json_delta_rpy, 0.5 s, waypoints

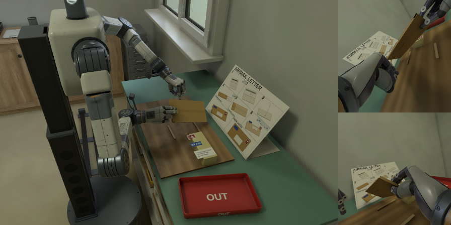R 399 -104 149, 93 20 -32, 36 -71 60, 1, tips 15 38 124, 25 53 126, 6 55 125, -10 42 56, -22 42 51. L 495 60 99, 21 -36 -91, -45 79 -42, 0, tips 21 -44 80, 17 -48 124, 7 -44 74, -10 -40 66, -23 -38 59. Base. Camera 58 -1005 854, 27 76 -60, 95 -32 2

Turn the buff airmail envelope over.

{"right": {"position": {"x": -6.3, "y": 0.0, "z": 6.0}, "rotation": {"roll": 49.2, "pitch": 12.3, "yaw": -3.9}, "grip": 0.00, "thumb": {"thumb_x": 8.0, "thumb_y": 38.0, "thumb_z": -21.0}, "index": {"index_x": -7.0, "index_y": -23.0, "index_z": -12.0}, "middle": {"middle_x": -1.9, "middle_y": -19.2, "middle_z": -12.0}, "ring": {"ring_x": 0.0, "ring_y": 1.0, "ring_z": -1.0}, "little": {"little_x": 0.5, "little_y": -0.4, "little_z": 0.3}}, "left": {"position": {"x": -0.6, "y": 0.7, "z": 0.7}, "thumb": {"thumb_x": 0.0, "thumb_y": -0.1, "thumb_z": -0.2}, "index": {"index_x": -0.4, "index_y": 0.2, "index_z": 0.2}, "middle": {"middle_x": 0.0, "middle_y": 0.0, "middle_z": -0.1}, "ring": {"ring_x": 0.0, "ring_y": 0.0, "ring_z": -0.1}, "little": {"little_x": 0.0, "little_y": 0.0, "little_z": -0.1}}, "base": {"forward": 0.0, "left": -0.4, "turn_left": 0.0}}
